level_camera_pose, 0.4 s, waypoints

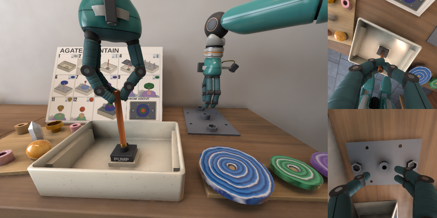R 160 134 446, 0 100 1, -6 1 -100, 54, tips 0 -36 145, 12 35 146, -12 35 146. L -84 53 228, -3 100 -4, 95 4 31, 0, tips 0 9 145, 12 -3 144, -12 -12 147. Base. Head -9 21. Camera 209, 0 35 94, 100 0 0
R540533361500600501494501400054t500500500i500500500m500500500 L479513307497600496595504531000t500500500i500500500m500500500 B500500500 E500500

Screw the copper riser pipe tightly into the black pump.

L480514306495600501584505445000t500494498i500500499m500510496
